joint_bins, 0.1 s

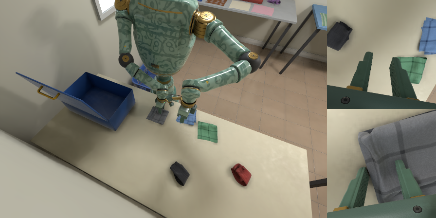R joints 53 -14 -115 62 76 -75 25, 283 114 14, 6 0 -100, 100 1 6, 42. L joints 84 61 -90 106 110 -97 -15, 451 318 293, 8 0 -100, -100 0 -8, 27. Torso joints 459. Base. Camera 855 385 960, -51 -23 -83, -42 91 1

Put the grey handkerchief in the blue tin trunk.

128 127 129 126 129 128 126 90 128 128 128 128 128 128 128 63 128 128 128 128
